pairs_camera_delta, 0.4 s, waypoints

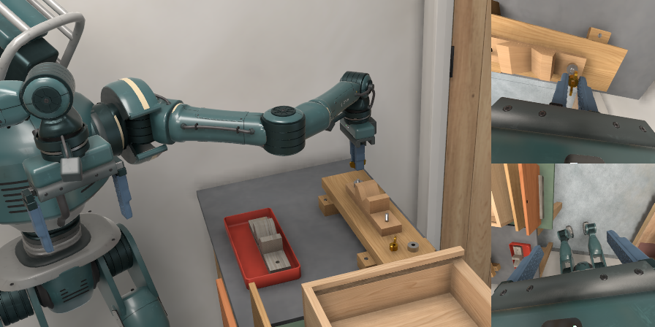R -228 89 853, 11 88 47, -82 35 -46, 110. L 281 -1 1483, 11 87 47, -22 -44 87, 17. Base. Camera 882, -11 -88 -47

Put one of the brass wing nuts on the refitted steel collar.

R: position x=+0 y=+0 z=+0 | L: position x=+2 y=+22 z=+11 rotation rx=+0.0 ry=+0.1 rz=+0.0 grip=-17 | base forward=+0 left=+0 turn_left=+0.0
